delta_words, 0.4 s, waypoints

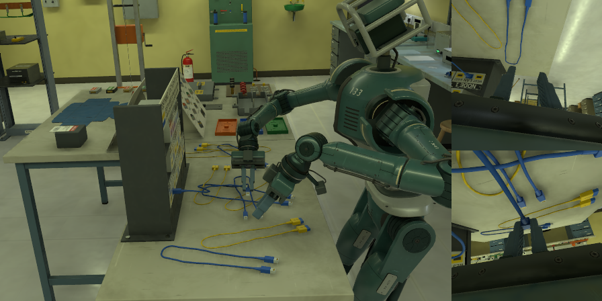R 49 673 1377, -5 71 -70, 100 1 -7, 13. L 65 556 1016, -56 82 15, -26 -1 -97, 37. Base. Camera 1615, -1 37 93, 100 3 0

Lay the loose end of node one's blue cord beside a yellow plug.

R right 90 down 20 near 20 ccw 19 close 13 L down 1 B500500500
